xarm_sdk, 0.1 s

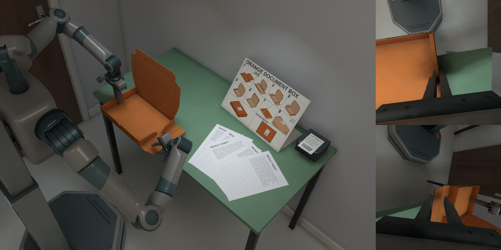R 473 -244 827, 0 70 -71, 0 71 70, 36. L 550 164 815, 0 0 -100, 0 100 0, 9. Base. Camera -207 -1146 2223, 48 48 -74, 72 -70 1
right.set_servo_cartesian([473.0, -244.1, 827.3, 135.2, -0.2, -179.9])
right.set_gripper_position(242)
left.set_servo_cartesian([550.1, 164.0, 815.0, -179.8, 0.0, 179.9])
left.set_gripper_position(59)
base.move(0.0, 0.0, 0.0)

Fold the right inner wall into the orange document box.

right.set_servo_cartesian([473.1, -242.7, 828.3, 134.9, -0.2, -179.9])
right.set_gripper_position(239)
left.set_servo_cartesian([550.1, 163.2, 814.2, -179.8, 0.1, 180.1])
left.set_gripper_position(0)
